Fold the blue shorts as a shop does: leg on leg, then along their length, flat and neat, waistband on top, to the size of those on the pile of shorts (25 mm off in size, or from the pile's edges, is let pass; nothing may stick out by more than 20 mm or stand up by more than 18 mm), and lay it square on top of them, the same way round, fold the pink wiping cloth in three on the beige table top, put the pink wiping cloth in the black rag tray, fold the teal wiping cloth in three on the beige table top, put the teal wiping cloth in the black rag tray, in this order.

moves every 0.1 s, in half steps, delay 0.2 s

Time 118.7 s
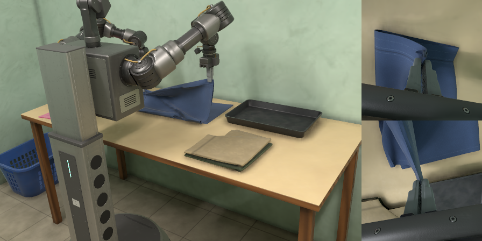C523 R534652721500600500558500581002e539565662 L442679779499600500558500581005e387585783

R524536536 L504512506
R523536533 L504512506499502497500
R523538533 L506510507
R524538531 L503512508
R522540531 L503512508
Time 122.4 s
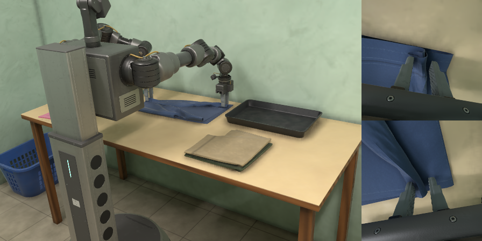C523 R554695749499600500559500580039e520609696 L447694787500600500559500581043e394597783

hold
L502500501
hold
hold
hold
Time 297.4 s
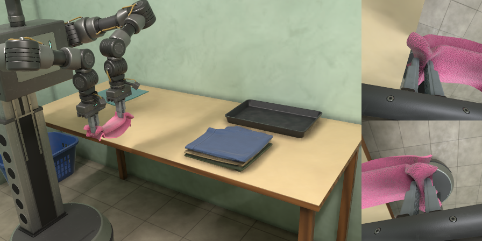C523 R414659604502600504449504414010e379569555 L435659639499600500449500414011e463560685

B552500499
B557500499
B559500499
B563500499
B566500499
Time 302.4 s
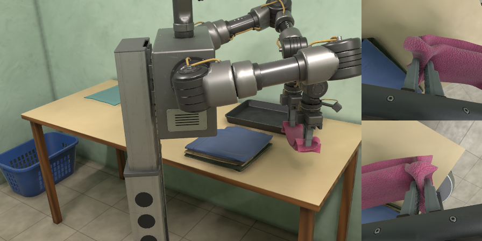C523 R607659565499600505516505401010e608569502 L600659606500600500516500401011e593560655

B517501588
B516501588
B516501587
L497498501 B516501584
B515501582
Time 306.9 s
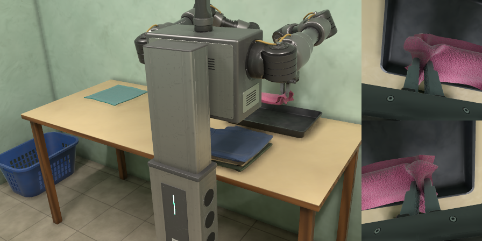C523 R619663684502600507582502443010e630572623 L585663707504600506582500443010e526568697

R537502526502502496500 L538504529503500499500
R534502523 L535504525
R529504518502502496500 L530504521503502499500
R527504518 L527502520503502499500
R520502515 L522502515
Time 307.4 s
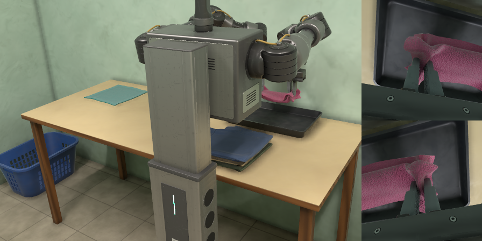C523 R628664690505600508581501441010e626575626 L595664714505600507581500442010e536573690

R517500511501500498500 L518500514503500499500
R510498506
hold
hold
R500500500499500497500
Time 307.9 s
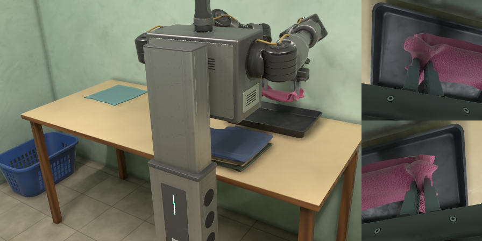C523 R632664693505599509581501441010e624577628 L598664717506599509581500441010e540575687

R500500500 L500500500
hold
hold
R501502498 L500504500
R501514498e503510499 L498514499e499518502
R500532500e501528498 L498532499e499534502
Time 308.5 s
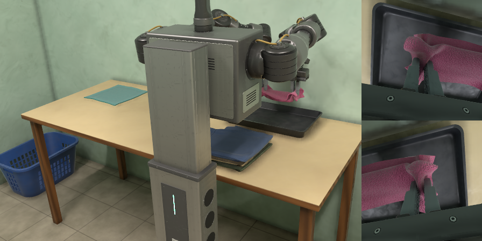C523 R632665693506599508581500441010e623577628 L599665717506599509581500441010e540575686

R500548500e500546500 L500548500e499548502
R500558500e500554500 L502556501e500554500
R500560500e499556502 L500558500e500556500
R500556500e499554502 L500554500e500554500
R500548500e500550500 L500550500e500550500
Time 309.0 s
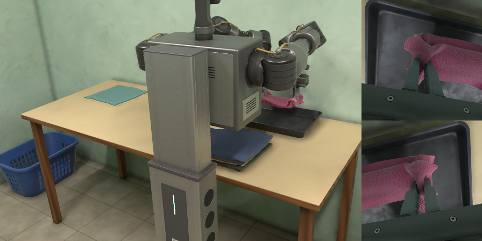C523 R632675693506599509581500441010e623588628 L598675717506599508581500441010e540587687

R498544499e501546498 L500546500e500548500
R501536498e503540499 L500536500e497540501
R500520500 L499520502e498524504
R500506500
hold
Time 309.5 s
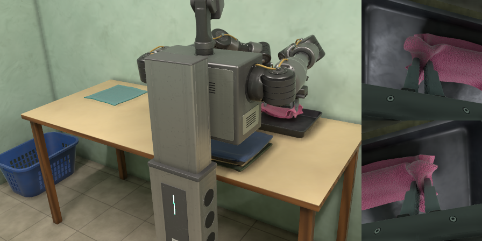C523 R632687693506599509581500441010e623598628 L599687717506599508581500441010e540598687

L499500497
hold
hold
hold
hold
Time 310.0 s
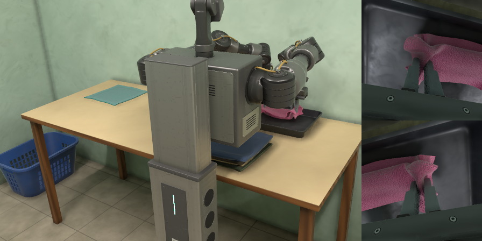C523 R632687693506599508581500441010e623598628 L598687717506599508581500441010e540598687

L500500500
R501502498e503502497 L500502500e499502502
R501504498 L500504500
R501504498 L500504500
R500504500 L498504499
R498508499 L498508499
R498510499e500512500 L498510499e499512502
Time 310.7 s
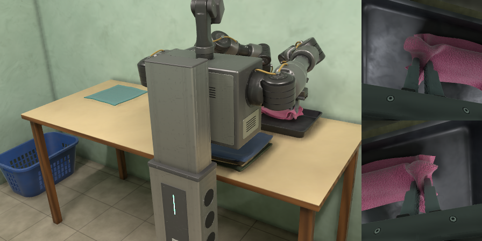C523 R632688693506599509581500441010e623599628 L599687717506599509581500441010e540599686

R500508500 L500510500
R500510500 L500510500
R500508500e500508500 L500508500e500508500
R499512497e503512499 L498512499e499512502
R501510498 L500510500e499512502
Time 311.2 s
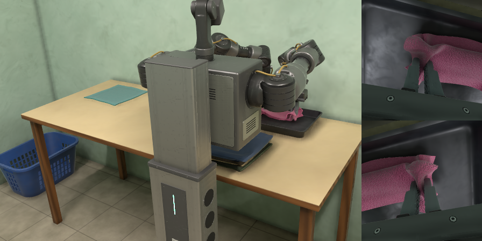C523 R632690693506599508581500441010e623602628 L599690717506599508581500441010e540601687

R502508501 L502508501
R500510500e500510500 L500512500e503510499
R500510500 L500512500e499508502
R500500500e500500500 L500500500e500500500
hold
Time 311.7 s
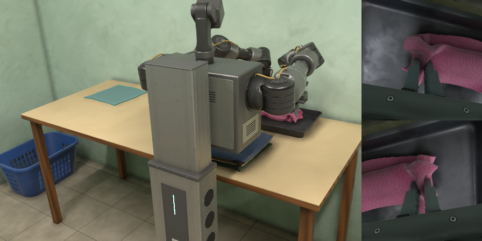C523 R632692693506599509581500441010e623604628 L599692717506599509581500441010e540603686

hold
hold
hold
hold
hold
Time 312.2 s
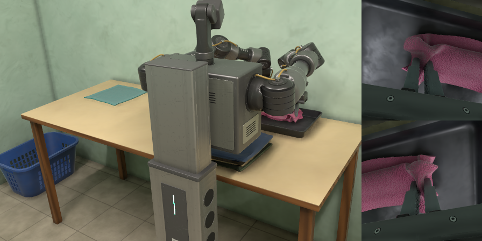C523 R632692693506599509581500441010e623604628 L599692717506599509581500441010e540603686

hold
R500502500 L500502500
R500504500
hold
L500504500
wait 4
R500504500
hold
hold
hold
R503502499500500500510 L499502502500500500510
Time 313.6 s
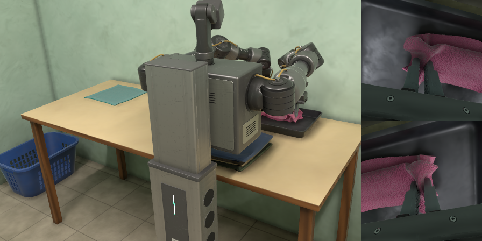C523 R632693693506599508581500441010e623604628 L599692717506599509581500441010e540603686

R505502498500500500511 L497502503500500500511
R506502496 L493504506
R506502496500500500519 L493502506500500500508
R507502494 L491502505
R509500493500500500510 L491500505500500500510
R509502493 L491502507
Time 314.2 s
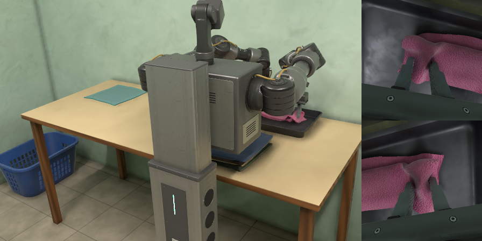C523 R633693692506599508581500441029e625604627 L597693718506599509581500441029e538603688

R509502493500500500509 L491502507500500500509
R509502493 L491502507
R509500493500500500504 L490500509500500500504
R512498492 L488498508
R513498490 L487498510
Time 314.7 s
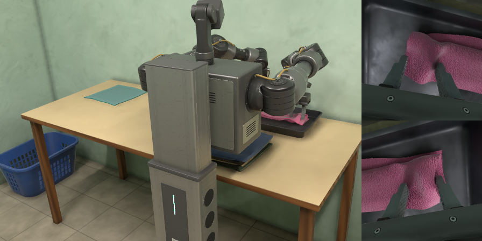C523 R635694690506599508581500441052e627604626 L595693720506599509581500441052e537603690

R513496490 L487496510
R510492491 L488492508
R507486492 L491486505
R504482495 L495480502
R502474494 L496474500
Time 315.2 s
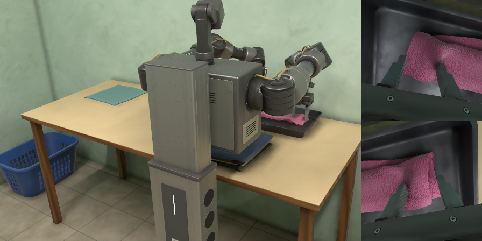C523 R638692688506599508581500441052e630602624 L592692722506599508581500441052e534601692

R500468496 L494468498
R498464495 L494466498
R497466497 L497466497
R499470497 L497472497
R500478496 L498476499
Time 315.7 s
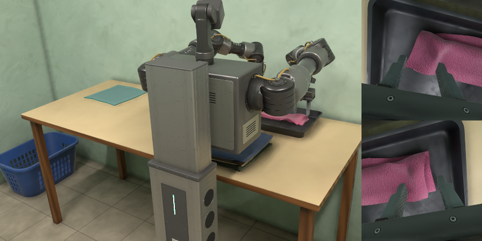C523 R638685687506599508581500442052e631597622 L591685722506599509581500441052e532596693

R499488497 L498486499
hold
hold
hold
R498502506500500500490 L507504499500500500491
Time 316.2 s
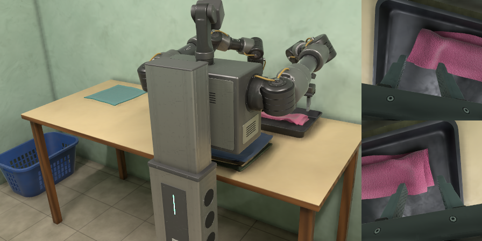C523 R638681686506599508581500441052e631595621 L591681721506599509581500441052e531593693

R493506512500500500476 L517508496500500500477
R490514520 L524514495
R486518523500500500485 L528518496500500500470
R487522521 L526522495
R488522519501500498495 L524524495500500500493
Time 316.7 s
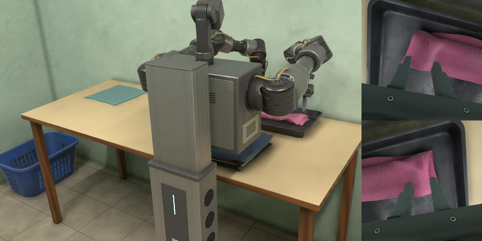C523 R637684690506599508581500441019e627597625 L595683721506599508581500441021e536597689

R492524514 L519526495
R493526512500500500496 L517526496501500498496
R496530509 L512530496
R494528508 L510528497
R498524506 L505526498
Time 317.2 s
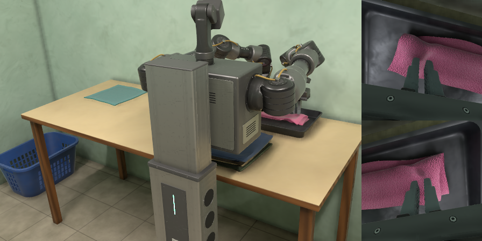C523 R634690694506599508581500441010e622603629 L599690720506599508581500441010e541604685

R499518502 L503518499
hold
L500504500
hold
hold
